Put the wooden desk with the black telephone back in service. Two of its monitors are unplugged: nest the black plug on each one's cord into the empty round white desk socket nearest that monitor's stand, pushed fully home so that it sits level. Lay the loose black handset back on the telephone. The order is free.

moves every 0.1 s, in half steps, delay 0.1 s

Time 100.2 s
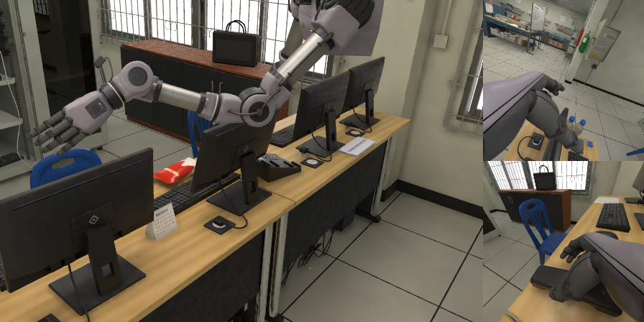C526 R482713723446579530549501587058t516511625i524584625m505585625r486586622l464586609e544611679 L396596485421559515519500598096t515512623i526395624m505394625r484394622l460398603e513593527

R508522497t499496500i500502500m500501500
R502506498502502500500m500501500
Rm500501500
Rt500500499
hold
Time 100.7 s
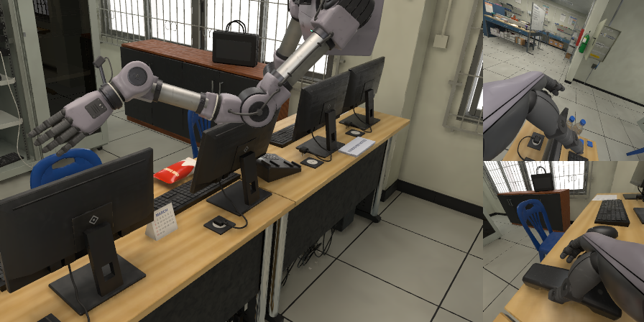C526 R483715723446578532551500586065t515506625i524585625m505586625r486586622l464586609e539610676 L396596485421559515519500598096t515512623i526395624m505394625r484394622l460398603e513593527

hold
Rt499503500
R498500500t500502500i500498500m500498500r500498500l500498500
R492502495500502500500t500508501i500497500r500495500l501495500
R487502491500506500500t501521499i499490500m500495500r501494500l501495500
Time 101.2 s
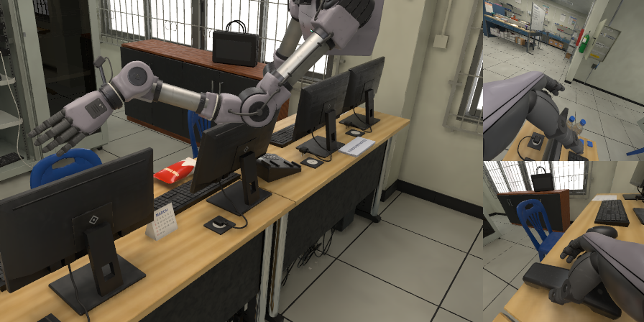C526 R483715722446578532551500586061t515508624i524584625m505585625r486584622l464583609e537610675 L396596485421559515519500598096t515512623i526395624m505394625r484394622l460398603e513593527

R481500488500506500500t502533495i499485499m500492499
R485498491500506500500t500497500i500502500m500500499r500502500l499503500
R492498497t500484501m500503500
Rt500480501i501507500
Rt500493500i500503500
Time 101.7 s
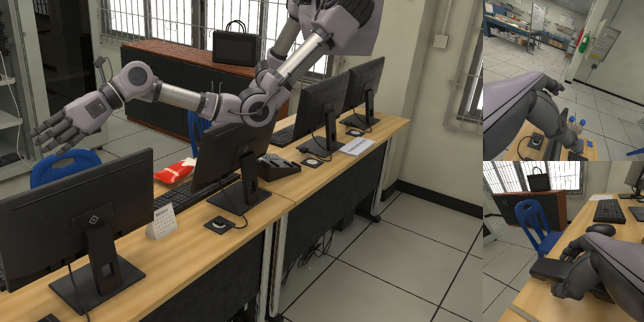C526 R480715721447578534554500584058t515510624i524583626m505583625r486583622l464584609e530608673 L396596485421559515519500598096t515512623i526395624m505394625r484394622l460398603e513593527

hold
Rt500502500i500499500
Rt500502500
Rt500503500i500498500m500498500r500498500l501497500
Rt500505500i500495500m500495500r500495500l501494500
Rt500505500
Rt500505500i500495500m500495500r500495500l501494500
Rt500504500i500495500m500495500r500495500l501494500
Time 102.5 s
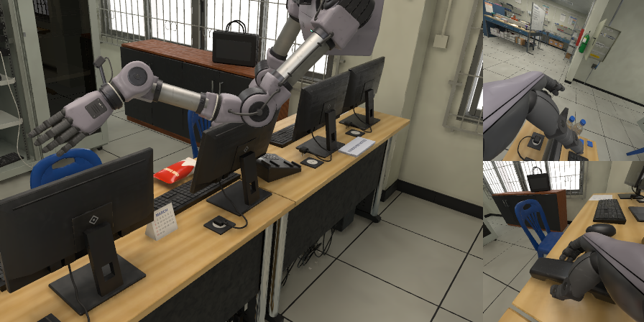C526 R480715721447578534554500584050t515514624i523579626m505579625r486579622l465579609e530608673 L396596485421559515519500598096t515512623i526395624m505394625r484394622l460398603e513593527

Rt500504500i500499500m500495500r500495500l501494500
Rt500504500i500501500m500501500r500495500l501495500
Rt500504500r500495500l501495500
Rt500504500r500499500l501495500
Rt500504500r500501500l501495500
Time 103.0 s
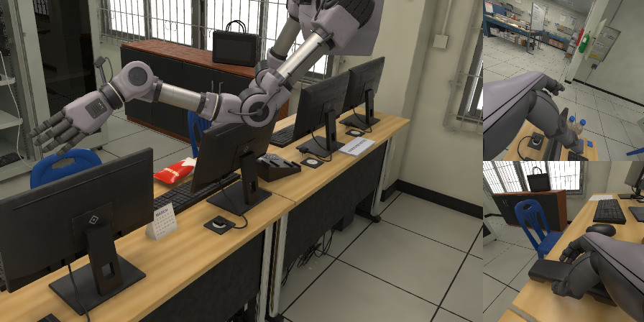C526 R480715721447578534554500584043t515520624i523578626m505578625r487572622l467569609e530608673 L396596485421559515519500598096t515512623i526395624m505394625r484394622l460398603e513593527

Rt499500500i500499500r500500499l499503500
Rt500511498i500494499m500497499r500498499
Rt501521495i499488498m500494499r500497499
Rt502528491i499486497m500492498
R500500500t502520494i499489498m500495499
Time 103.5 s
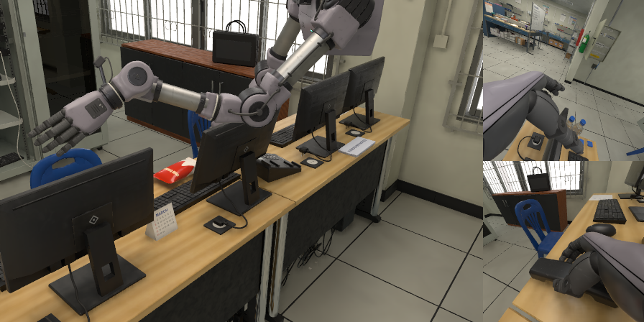C526 R480715721447578534554500584035t515525624i523575625m505575625r487573621l467572609e530608673 L396596485421559515519500598096t515512623i526395624m505394625r484394622l460398603e513593527

Rt501517495m500495499l500499500
Rt501517496
hold
Rl500499500
hold
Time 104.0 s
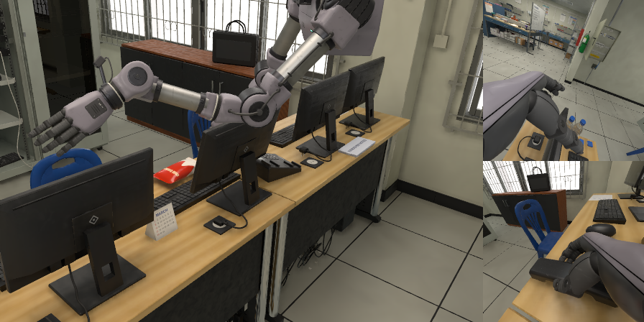C526 R480715721447578534554500584035t515525624i523575625m505575625r487573621l467571609e530608673 L396596485421559515519500598096t515512623i526395624m505394625r484394622l460398603e513593527

hold
R499484510500498500500
R498466518500494502500
R506454527500488502500t502519494i499489498m500495499l500499500
R511444531499480506500t503522494i499487498m500494499
R520436538499470508500t503525492i499486497r500496499
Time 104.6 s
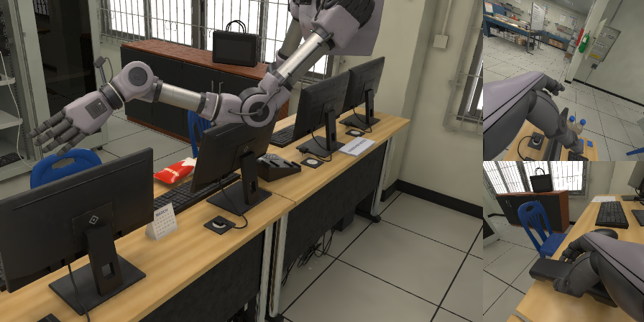C526 R480708724445577531550501587035t515525624i523575625m505575625r487573621l467571609e550610682 L396596485421559515519500598096t515512623i526395624m505394625r484394622l460398603e513593527

R537440538501464510500t503526492i499485497m500493499l500499500
R549446531501460510500
R565452516499462510500m500493498
R578454505499464510500
R587462492499470508500
